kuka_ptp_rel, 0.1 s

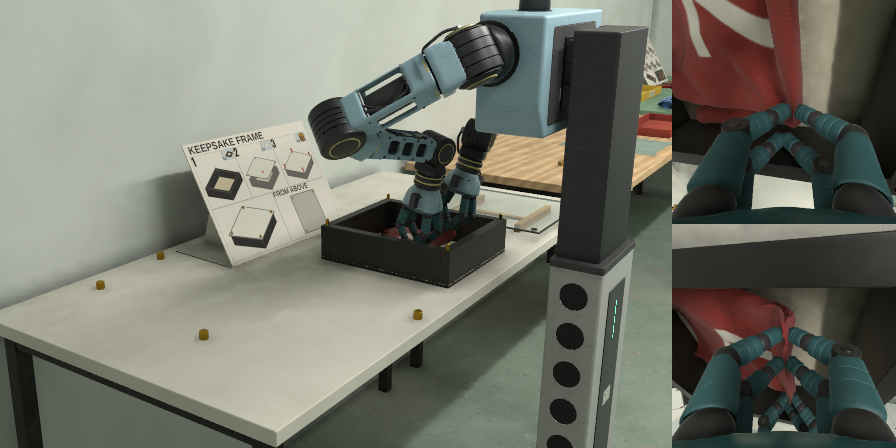R joints 56 49 -112 134 25 -64 -76, 263 -85 873, 20 23 -95, -98 6 -19, 1, tips 19 -7 129, 19 10 129, -19 8 132, -19 -7 132. L joints 60 29 -111 124 37 -82 103, 272 62 868, 19 2 -98, -98 6 -19, 1, tips 18 17 129, 19 0 130, -19 -5 132, -19 4 132. Torso joints 811. Base. Camera -575 1591 1446, 54 -79 -30, -82 -57 0

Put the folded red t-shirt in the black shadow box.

R: PTP_REL {A1 -0.11, A2 0.07, A3 -0.07, A4 -0.29, A5 0.70, A6 0.59, A7 -0.27}
R: GRIP(0.0)
L: PTP_REL {A1 -0.03, A2 -0.08, A3 -0.36, A4 -0.15, A5 0.21, A6 0.42, A7 0.14}
L: GRIP(0.0)
